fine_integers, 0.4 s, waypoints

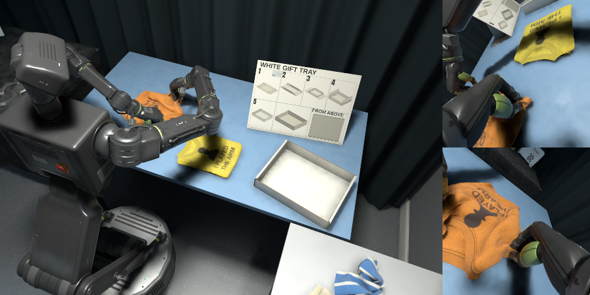R 571 -98 834, 1 10 -100, 17 98 10, 2, tips 14 35 125, 22 52 126, 1 51 126, -13 47 122, -27 49 110. L 358 -99 832, 1 0 -100, -65 76 0, 0, tips 14 -37 125, 21 -52 126, 4 -53 126, -12 -47 122, -27 -49 109. Base. Camera -430 -689 1892, 59 22 -78, 36 -93 1
57124,-9758,83399,2763,31249,1506,162,1438,3535,12484,2174,5246,12597,113,5147,12556,-1264,4685,12192,-2745,4885,10955,35762,-9920,83172,-10885,29404,-46,0,1450,-3741,12484,2123,-5182,12609,400,-5277,12591,-1247,-4740,12153,-2710,-4868,10906,0,0,0

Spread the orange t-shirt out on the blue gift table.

58147,-9445,86487,2903,31239,1457,0,1986,7505,10477,1874,3070,11498,443,4006,11961,-1261,4752,12187,-2746,4920,10953,35578,-9491,86389,-10886,29405,-39,15,1994,-7523,10512,1877,-2902,11511,488,-4056,11967,-1230,-4744,12113,-2716,-4861,10905,2,-4,-1
